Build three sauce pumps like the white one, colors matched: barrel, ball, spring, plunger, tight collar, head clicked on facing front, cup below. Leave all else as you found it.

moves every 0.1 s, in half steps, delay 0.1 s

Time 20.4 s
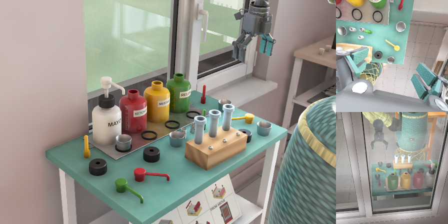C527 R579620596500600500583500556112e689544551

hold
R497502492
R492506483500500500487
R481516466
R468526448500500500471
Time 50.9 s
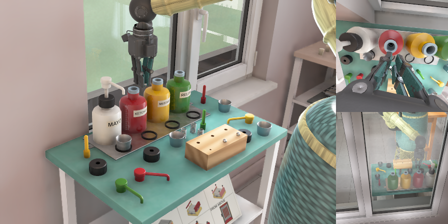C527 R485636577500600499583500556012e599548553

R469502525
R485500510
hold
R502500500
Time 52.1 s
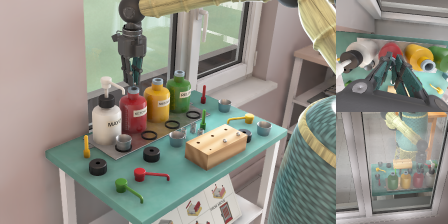C527 R478640583500600500583500556012e592553554

R500506500
hold
hold
R500500500500500500513
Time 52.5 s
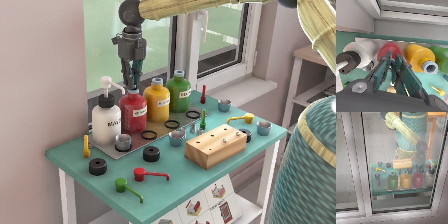C527 R478642583500600500583500556012e591554554

hold
hold
hold
R502494498
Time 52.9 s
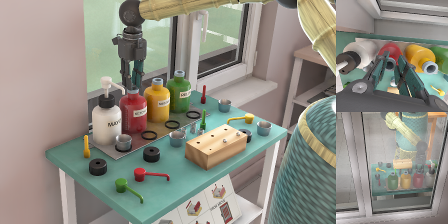C527 R478642583500600500583500556025e591554554

R505488495
R520482487e522484501
R543480474e545472502
R565482463e564458499
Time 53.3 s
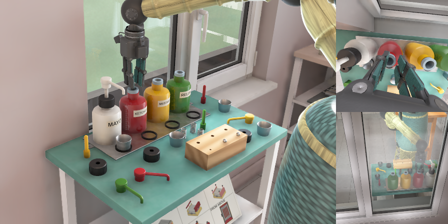C527 R481640581500600500583500556025e594552554

R582490454e576454497
R588500451500500500504e580456497
R590508449e580462497
R590516449500500498506e576468495
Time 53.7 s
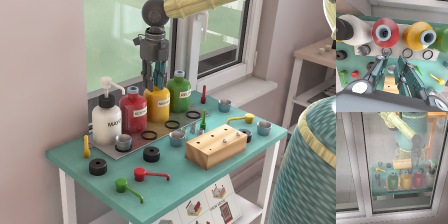C527 R498639572499600501583500556029e610543554

R590522451e572474496
R588528451498500498503e568478497
R586530452e564480497
R586534452e562484495
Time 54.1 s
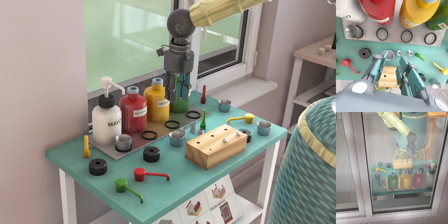C527 R517644561499600501583500556034e626536553

R584538452e558486494
R584538454e555488492
R584538454e551490493
R578538455e548492493
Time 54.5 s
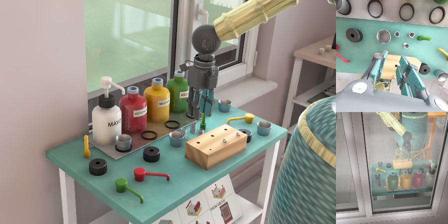C527 R536652551500600501583500556034e638533551

R573538459e540494494
R558530468e532496496
R539520478
R520510487
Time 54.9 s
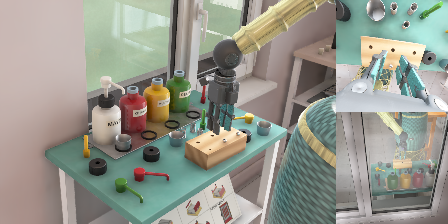C527 R550659544500600501583500556034e648531550

R507504495
hold
hold
R500508498500500500490
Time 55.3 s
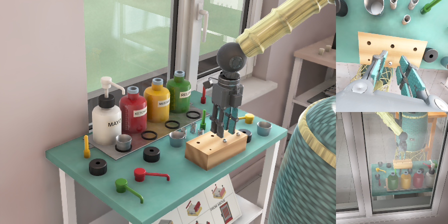C527 R552660543500600501583500556034e649531549

R500516498
R500524500
R500528500
R500522500
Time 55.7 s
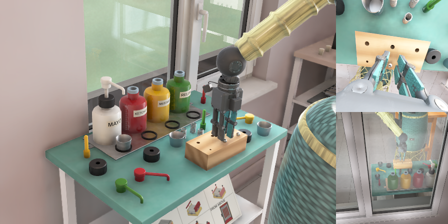C527 R552664543500600501583500556024e647531550

R498514498
Re499508508
R500502500
R500500502498500500500
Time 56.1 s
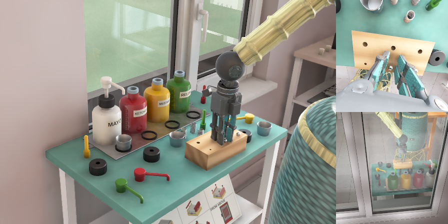C527 R552667542500600501583500556024e645533551

R500500500498500500486
hold
hold
hold
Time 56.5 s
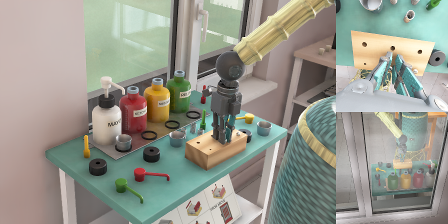C527 R552667543500600500583500556012e645534552

R500498498
R500488498
R496478503
R484476516
R469478535
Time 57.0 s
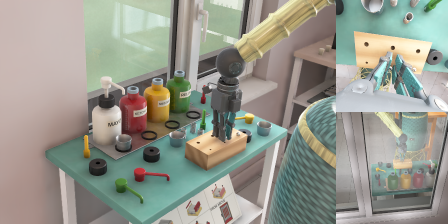C527 R551664543500600500583500556012e647533551

R453474553e482512513
R442466565e476516515
R437458569e472516514
R435456572502500500500e467516513
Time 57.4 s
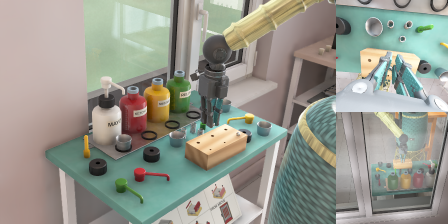C527 R541657555500600499583500556012e644535553

R435456572e465516513
R435456572e461516511
R435458572e459516512
R435460572e455518510
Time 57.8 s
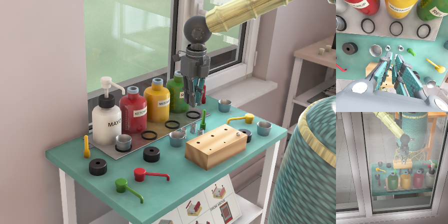C527 R527648571500600500583500556012e636538556

R435462572e451520509
R436464574e447524509
R434466574e441526510
R432472574e437530509
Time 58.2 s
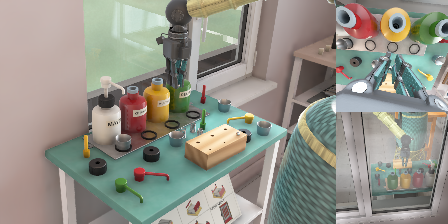C527 R513640586500600499583500556012e626543559

R435480570e435534509
R442488565e439536509
R458496548
R474502528
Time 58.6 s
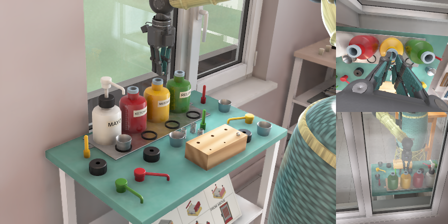C527 R500636601501600499583500556012e612551561

R488502512
hold
hold
hold
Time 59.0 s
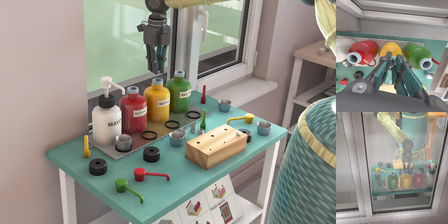C527 R498636603500600500583500556012e608553561

R500506500
R500514502502500500500
R500522502
R500524500
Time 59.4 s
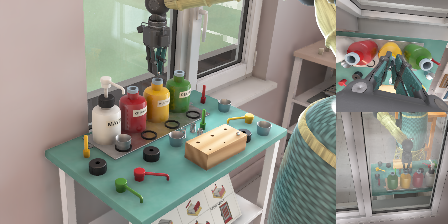C527 R498638603500600501583499556012e608553561

R500520500
R500514500
hold
hold
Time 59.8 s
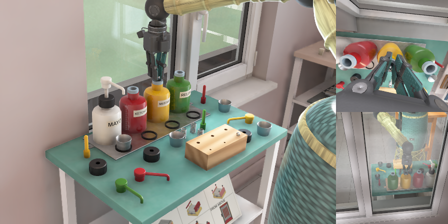C527 R498642603500600501583499556012e607554562

hold
R500500500500500500512
hold
hold
hold
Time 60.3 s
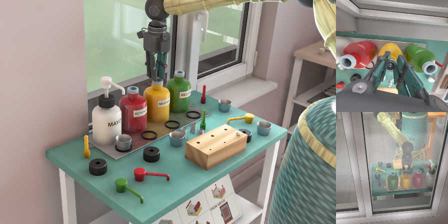C527 R498642603500600501583499556025e607555562

R502494498
R505488495
R518482485e526486500
R538480470e546474498
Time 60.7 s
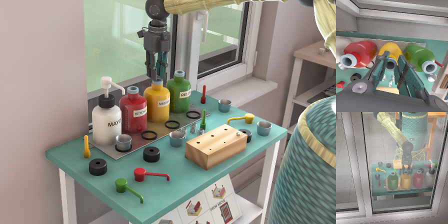C527 R498641603500600501583499556024e608554561

R558484455500500500503e566464493
R573490443e577460489
R580498438498500500503e581460489
R582508438e579466489
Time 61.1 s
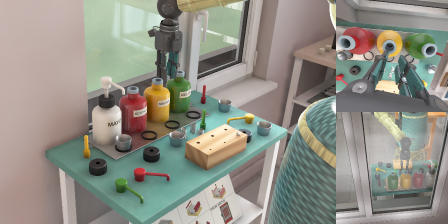C527 R509638595500600501583499556027e621547560

R582516438e575472489
R580524438e571478490
R579528441500500498505e567482491
R579530441e565486491
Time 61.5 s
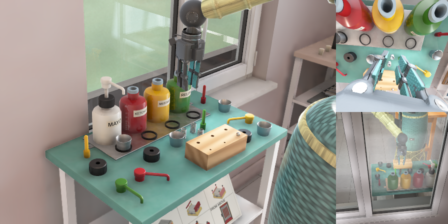C527 R527641582499600501583500556029e637540558

R577534441e561490489
R577536441e559492490
R575538443
R575538443
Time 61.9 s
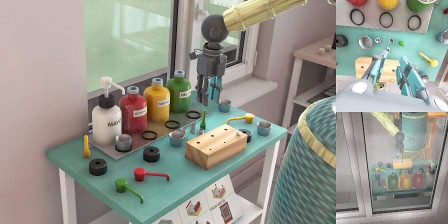C527 R543649569500600501583499556034e651537555

R571538446e549496491
R565536448e546502496
R551530461e534502495
R535522473e520500495
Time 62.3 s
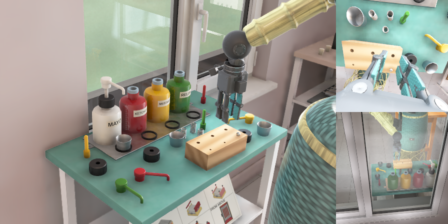C527 R559657558500600501583499556034e662536553

R518510485e510500499
R507504495498500500500e504500499
hold
hold
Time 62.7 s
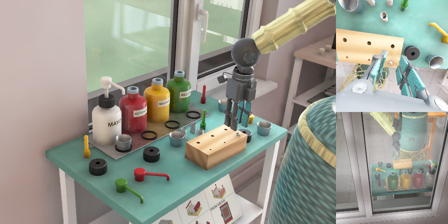C527 R564660554500600501583500556034e665536552

hold
hold
R500506498500500498490
R498516498
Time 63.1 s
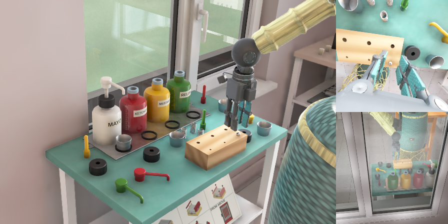C527 R564660554500600500583500556034e665536552

R498524498
R500528500
R500522500e491510511
R500514500
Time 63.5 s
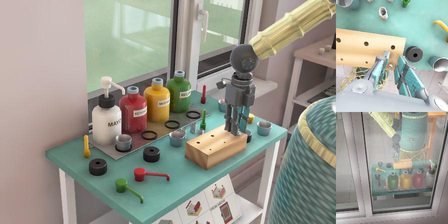C527 R564665554501600500583499556024e661536553

R500508500
R500502498
hold
R500498500500500500486
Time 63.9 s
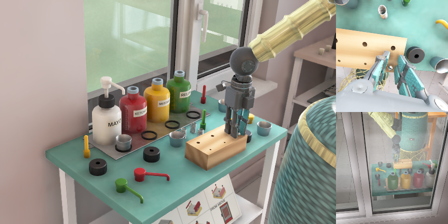C527 R564667554501600500583499556024e661538555

hold
hold
hold
hold
R500488500500500500497
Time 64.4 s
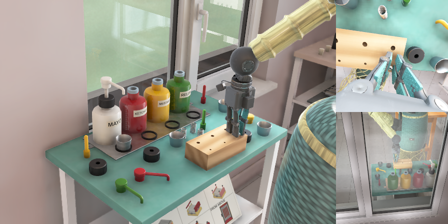C527 R564667554501600500583499556012e661538555

R498476502
R488468516
R474468534
R460462558e491510511
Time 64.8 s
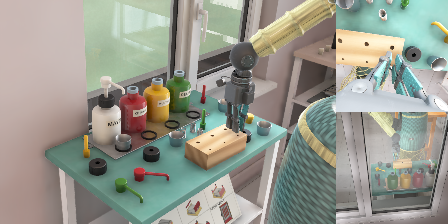C527 R563662555500600500583500556012e662537554

R451456571e484514514
R447454580e474512516
R443456581e466510515
R443460583e462512515
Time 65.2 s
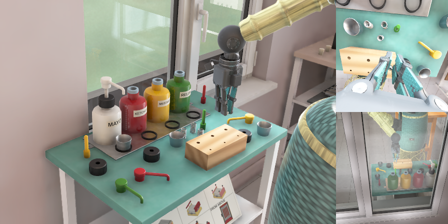C527 R553653570501600500583500556012e659539556

R445462584e458514516
R445464584e454516517
R443466583e448518517
R441470585e444520516
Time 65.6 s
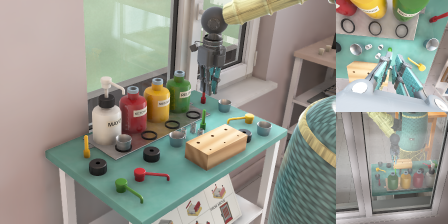C527 R542645588501600499583500556012e649542560

R441472587e440524517
R441474587e438528517
R441478587e433530515
R445484582e433532515
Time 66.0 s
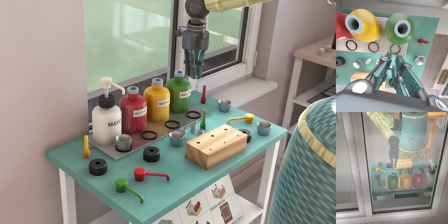C527 R529639606501600499583500556012e636548564

R448488574e437534513
R461492554e451526509
R476498534e470516504
R490498516e488506502
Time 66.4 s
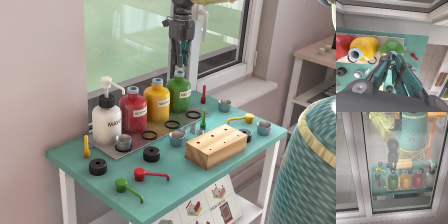C527 R518636621501600499583500556012e623555567

hold
hold
R500500500502500500500
hold
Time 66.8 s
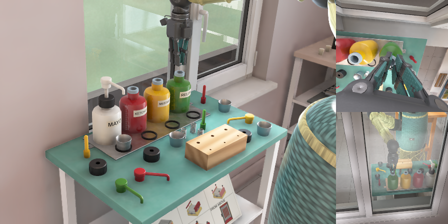C527 R517636623500600500583500556012e621556567

R500508500
R502516500502500502500
R502524502
R500528500
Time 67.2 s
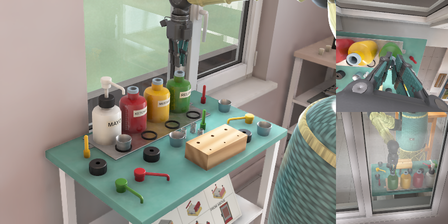C527 R517638624500600501583499556012e621556567

R498524500
R498514500
R500506500
hold
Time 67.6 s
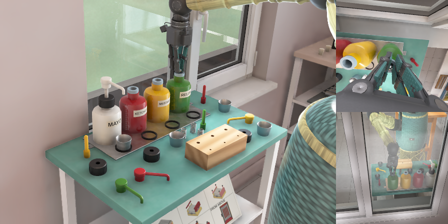C527 R517642624500600501583499556012e621557568

R500500498
hold
hold
hold
R500500500500500500512
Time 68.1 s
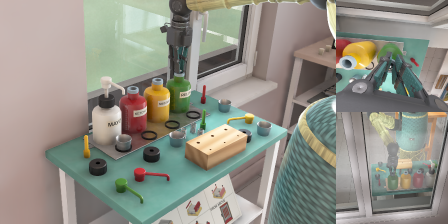C527 R517643624500600501583499556012e621557568

hold
hold
hold
R502494498
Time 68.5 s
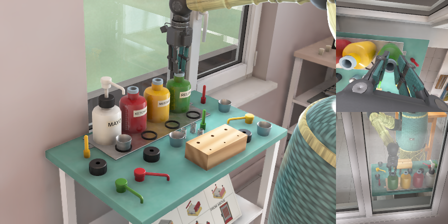C527 R517643624500600501583499556024e621557568

R503484495500498500500
R512474484500492500500
R526466468500482500500e542480494
R536470453500474500504e558478494
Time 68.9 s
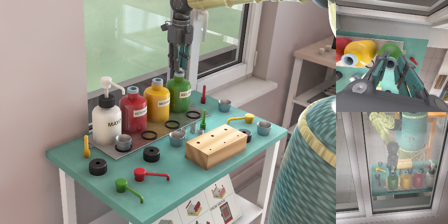C527 R518640623500600501582499558024e623555567

R540488440500468500500e562480495
R537512430500466498507e556484496
R532534425498466498500e546494500
R521550422498466498503e535502503
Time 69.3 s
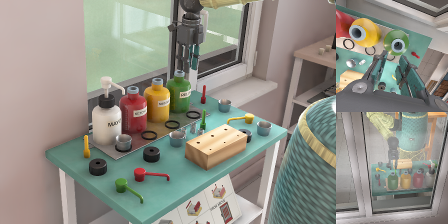C527 R527638611500600502567499574033e635551566

R514560423498466500500e523508507
R505568423500466500500e509512509
R500574425500468498500e498516512
R495574432498470498500
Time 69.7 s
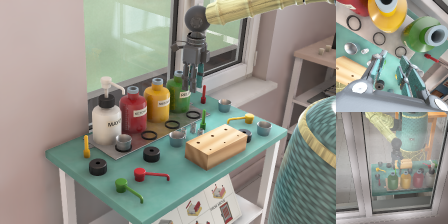C527 R530650594500600502546499589036e641552567

R491570439498474500500
R493556450500478500500
R493538467500486500500
R496522482498492500500
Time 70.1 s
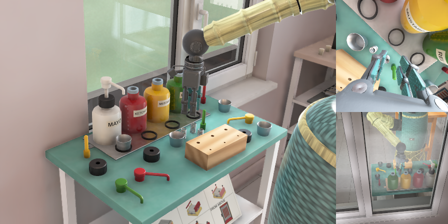C527 R529665581500600501527499596036e637555569

hold
hold
hold
hold
